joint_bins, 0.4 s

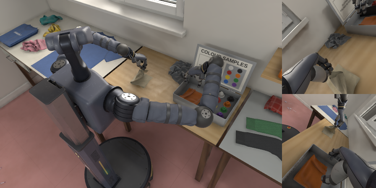R joints 63 57 -52 82 107 -87 -66, 533 -311 128, 0 0 -100, 5 100 0, 59, tips 15 10 125, 24 84 126, 6 84 125, -10 40 66, -21 39 59. L joints 94 36 -101 119 53 -65 72, 496 46 114, 0 0 -100, -93 38 0, 0, tips 15 -51 120, 23 -55 125, 5 -47 121, -10 -43 56, -22 -42 51. Torso joints 603. Base. Camera -259 -649 1006, 47 47 -75, 61 -79 -11

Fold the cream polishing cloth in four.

128 128 128 128 128 128 128 157 128 128 128 128 128 128 128 128 128 128 128 128 128 128 128 133 152 128 130 147 151 81 0 128 128 128 128 128 128 128 128 128 128 128 128 128 128 128 128 128 128 128
